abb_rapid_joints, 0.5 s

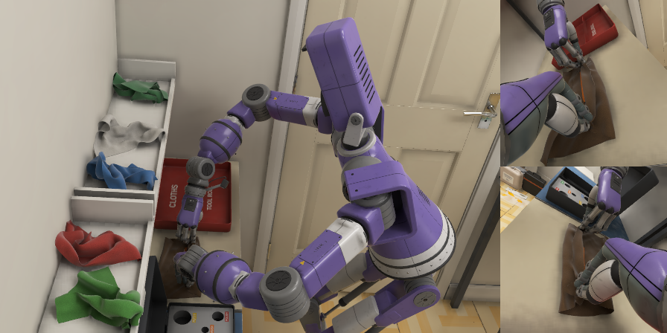R joints 109 39 -110 90 108 -29 -41, 513 -63 35, 1 4 -100, 25 97 4, 0, tips 14 40 124, 22 50 125, 4 54 125, -13 54 122. L joints 99 47 -94 92 101 -38 -44, 508 111 36, 1 -3 -100, -27 96 -4, 0, tips 11 -40 123, 21 -51 126, 4 -54 125, -13 -55 122. Torso joints 376. Base. Camera 472 1266 1305, -7 -80 -59, -100 1 9
T_ROB_R: MoveAbsJ [109.3,39.0,-109.8,89.9,108.2,-29.1,-41.0], vmax, fine, tool0;
T_ROB_R: g_MoveTo 0.0;
T_ROB_R: Set_thumb [13.6,39.7,123.7];
T_ROB_R: Set_index [21.6,49.5,125.4];
T_ROB_R: Set_middle [3.7,53.6,125.3];
T_ROB_R: Set_ring [-12.6,54.3,121.6];
T_ROB_L: MoveAbsJ [98.6,47.4,-94.2,91.8,101.3,-38.0,-43.6], vmax, fine, tool0;
T_ROB_L: g_MoveTo 0.0;
T_ROB_L: Set_thumb [11.3,-40.1,123.4];
T_ROB_L: Set_index [21.1,-51.2,125.9];
T_ROB_L: Set_middle [3.7,-53.8,125.3];
T_ROB_L: Set_ring [-12.8,-54.8,122.5];
Set_torso [376.3];
Set_base [0.0,0.0,0.0];

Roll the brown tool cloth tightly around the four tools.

T_ROB_R: MoveAbsJ [108.1,39.2,-108.4,88.1,109.6,-30.1,-43.7], vmax, fine, tool0;
T_ROB_R: g_MoveTo 25.4;
T_ROB_R: Set_thumb [14.9,26.7,124.7];
T_ROB_R: Set_index [20.8,67.2,125.5];
T_ROB_R: Set_middle [3.7,67.6,125.2];
T_ROB_R: Set_ring [-12.6,67.8,121.7];
T_ROB_L: MoveAbsJ [97.9,47.3,-93.3,90.0,102.8,-38.7,-46.0], vmax, fine, tool0;
T_ROB_L: g_MoveTo 25.1;
T_ROB_L: Set_thumb [15.2,-27.0,124.6];
T_ROB_L: Set_index [21.2,-67.2,125.5];
T_ROB_L: Set_middle [3.7,-66.8,125.3];
T_ROB_L: Set_ring [-12.7,-67.3,121.1];
Set_base [0.0,0.1,0.0];
